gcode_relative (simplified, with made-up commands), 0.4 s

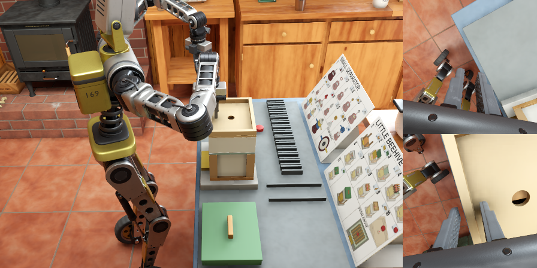R 308 -236 1076, 0 0 -100, 94 -34 0, 30. L 400 160 1053, 0 0 -100, 50 -86 0, 18. Base. Camera -65 -1314 1877, 24 75 -61, 95 -32 -4

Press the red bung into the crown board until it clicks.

T1 G91 G1 X0.9 Y-7.6 Z27.3
